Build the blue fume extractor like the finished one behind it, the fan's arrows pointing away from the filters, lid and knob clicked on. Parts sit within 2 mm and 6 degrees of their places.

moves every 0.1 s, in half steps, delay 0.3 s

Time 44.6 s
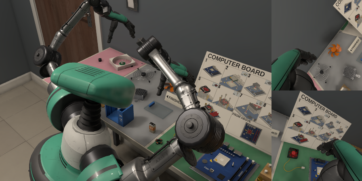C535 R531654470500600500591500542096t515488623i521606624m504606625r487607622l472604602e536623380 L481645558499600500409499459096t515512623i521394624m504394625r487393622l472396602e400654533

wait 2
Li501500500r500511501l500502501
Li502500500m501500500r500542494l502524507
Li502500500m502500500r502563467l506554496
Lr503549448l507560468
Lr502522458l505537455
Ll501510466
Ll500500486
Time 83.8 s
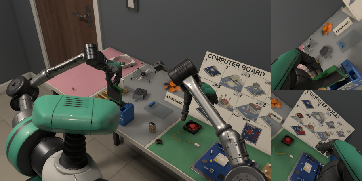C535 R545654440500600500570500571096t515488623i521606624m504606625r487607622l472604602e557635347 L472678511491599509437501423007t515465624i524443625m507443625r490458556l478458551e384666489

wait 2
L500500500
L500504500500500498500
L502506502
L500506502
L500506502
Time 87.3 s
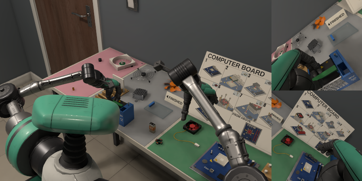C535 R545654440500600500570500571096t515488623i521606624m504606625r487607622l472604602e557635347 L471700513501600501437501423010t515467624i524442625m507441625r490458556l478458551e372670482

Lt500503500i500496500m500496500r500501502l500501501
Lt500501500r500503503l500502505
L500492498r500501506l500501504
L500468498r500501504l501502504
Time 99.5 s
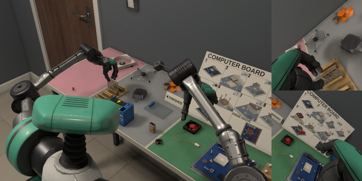C535 R545654440500600500570500571096t515488623i521606624m504606625r487607622l472604602e557636347 L465702562500600500431500428012t515467624i524440625m506440625r490460566l479461560e386672490

Lt500496500i500506500m500506500
Lt500498500
Lt501495498i499503498m500502498l500500499
Lt501489496i499504498m499503497r500500498l500500498
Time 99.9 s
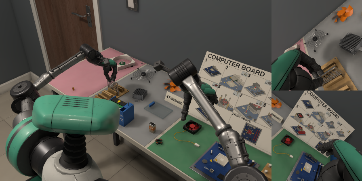C535 R545654440500600500570500571096t515488623i521606624m504606625r487607622l472604602e557636347 L465703562500600500431500428001t515462624i524446626m507446626r490460566l479461560e385672490

Lt502484494i498505497m499505496r500500497l501500497
Lt502486495r500500497
L498494498i498507497m500507497r500500497l501499497
L498476498r500500497
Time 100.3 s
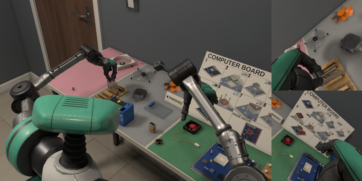C535 R545654440500600500570500571096t515488623i521606624m504606625r487607622l472604602e557636347 L465703562500600500431500428000t515461624i524448626m506447625r490460565l479461558e386672490

L500450500r500500497l500500498
L500420500r500500497l500500498e518476507
L500394498
L500374496r500499498l500499498
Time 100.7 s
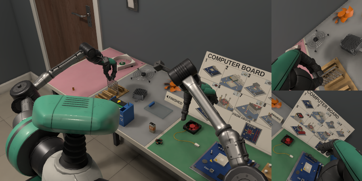C535 R545654440500600500570500571096t515488623i521606624m504606625r487607622l472604602e557636347 L465700562500600500431500428000t515461624i523448625m507448625r491460561l479460555e386672490

L503372490
L515392455502498502500
L530426416506496506500t501486495r499499499l500499499
L541462385507494509500e486488495
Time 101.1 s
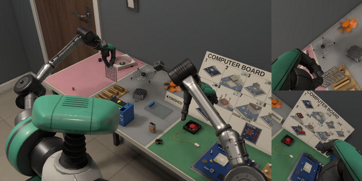C535 R545654440500600500570500571096t515488623i521606624m504606625r487607622l472604602e557635347 L465678561500600500431500428000t515461624i523448625m507448625r491460558l479460553e391666492

L545486373507494509500e480494493
L546506369507494509500r500499499l500499499
L545522375506494506500
L535546404504494504500
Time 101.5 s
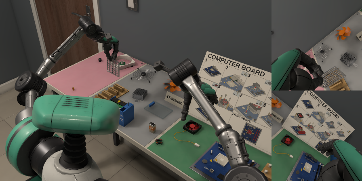C535 R545654440500600500570500571096t515488623i521606624m504606625r487607622l472604602e557635347 L471664544496600505433501426000t515461624i523448625m507448625r490459557l478459552e393662492

L523568437502496504500
L510570471
L503554490
L500530498
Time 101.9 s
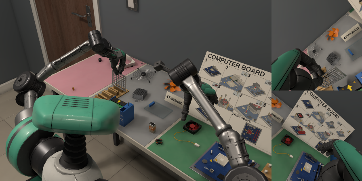C535 R545654440500600500570500571096t515488623i521606624m504606625r487607622l472604602e557636347 L478670522492599510436502423000t515461624i523448625m507448625r490458556l478458551e391662492

hold
hold
hold
hold
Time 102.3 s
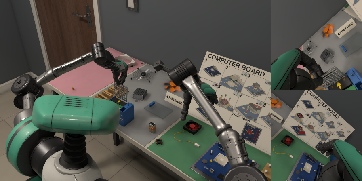C535 R545654440500600500570500571096t515488623i521606624m504606625r487607622l472604602e557636347 L479680519491599509436501423000t515461624i523448625m507448625r490458556l478458551e389665491

L500500500
L502502500502502500500
L502504502502504498500
L502504502504504498500
L502504502504502498500
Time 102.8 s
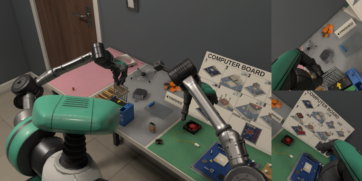C535 R545654440500600500570500571096t515488623i521606624m504606625r487607622l472604602e557636347 L479680519491599509436501423000t515461624i523448625m507448625r490458556l478458551e389666491

L502504500
L502506500
L500506500
L500508500
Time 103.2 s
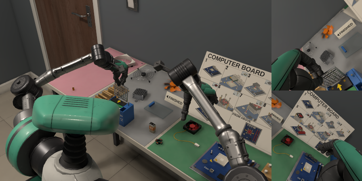C535 R545654440500600500570500571096t515488623i521606624m504606625r487607622l472604602e557636347 L479681520492599512435504424000t515461624i523448625m507448625r490458556l478458551e388666491

L502506498
L504504496i499506498m498507496r500499499
L502506498496502496500
L496508502494502494500
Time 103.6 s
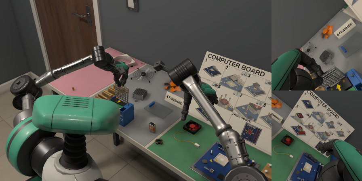C535 R545654440500600500570500571096t515488623i521606624m504606625r487607622l472604602e557636347 L480682520492599512435504424000t515461624i523448625m507448625r490458556l478458551e388666491

L492510505493500491500
L502500498500500500500
hold
hold
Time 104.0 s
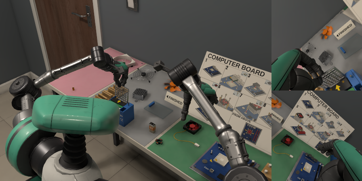C535 R545654440500600500570500571096t515488623i521606624m504606625r487607622l472604602e557636347 L479683520495599510434505425000t514461624i524448625m506448625r490457556l478458551e386667490

L502502498
hold
hold
L502496498496500498500
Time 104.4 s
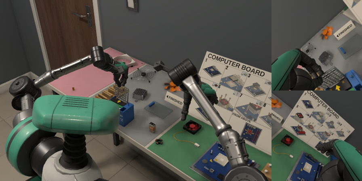C535 R545654440500600500570500571096t515488623i521606624m504606625r487607622l472604602e557636347 L480682520495599510434505425000t514461624i524448625m505448625r490457555l478458551e386667490

L502490496
L500490498t503487495m500506497
hold
hold
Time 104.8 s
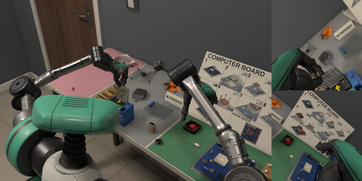C535 R545654440500600500570500571096t515488623i521606624m504606625r487607622l472604602e557636347 L480682520496599510434504425000t514461624i524448625m505448625r490457555l478458551e387667490

hold
hold
L500498498504502500500
L496498498508504501500
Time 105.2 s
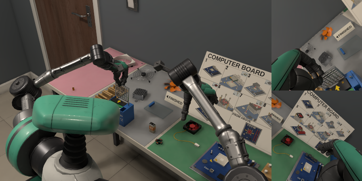C535 R545654440500600500570500571096t515488623i521606624m504606625r487607622l472604602e557636347 L480681519496600509434504425000t515461624i524447626m506448625r490457555l478458551e387667490

L494498498508504501500
L496502500
L500506500
L502508502
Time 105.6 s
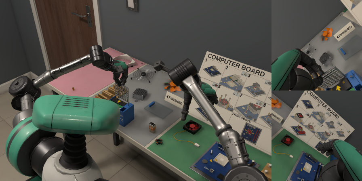C535 R545654440500600500570500571096t515488623i521606624m504606625r487607622l472604602e557636347 L480681519496599512433507426000t515461624i524447626m506448625r490457555l478458551e386667490

L502508500i498508497
L504504496
L502502496498500498500
L498502500496500494500
